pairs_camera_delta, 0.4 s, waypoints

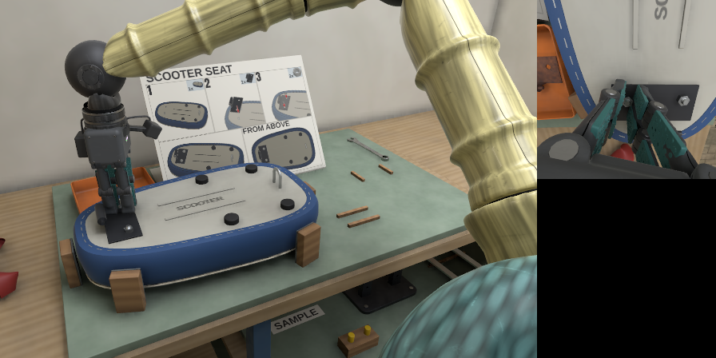R -263 39 750, -1 88 47, 15 47 -87, 14. Camera 521, 0 -88 -47

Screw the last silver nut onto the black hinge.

position x=+1 y=+1 z=-1 rotation rx=+0.0 ry=+0.0 rz=+0.0 grip=-14
